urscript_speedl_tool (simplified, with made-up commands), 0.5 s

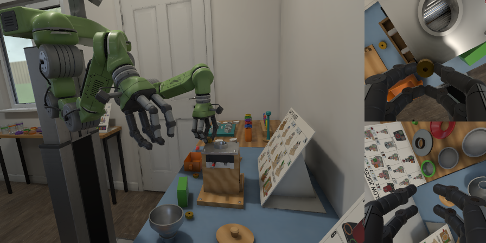R -63 136 477, 42 81 -40, -59 59 55, 24, tips 18 -20 146, 18 20 147, -18 20 146, -18 -20 147. L 74 273 890, 0 100 0, -73 0 -68, 19, tips 19 17 146, 18 -18 146, -18 -6 141, -18 6 142. Base. Camera 466, -2 21 98, 100 8 0

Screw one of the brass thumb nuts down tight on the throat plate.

right: speedl(in_tool([0.000, 0.000, 0.000, 0.00, 0.00, 0.00]), a=5)
right: rq_move(207)
right: set_thumb([0.000, 0.000, 0.000])
right: set_index([0.000, 0.000, 0.000])
right: set_middle([0.000, 0.000, 0.000])
right: set_ring([0.000, 0.000, 0.000])
left: speedl(in_tool([0.007, 0.020, -0.001, 0.00, 0.00, -1.22]), a=5)
left: rq_move(206)
left: set_thumb([0.000, 0.033, 0.012])
left: set_index([0.000, -0.049, 0.018])
left: set_middle([0.000, -0.020, 0.007])
left: set_ring([0.000, 0.021, 0.007])
set_base([0.000, 0.000, 0.000])
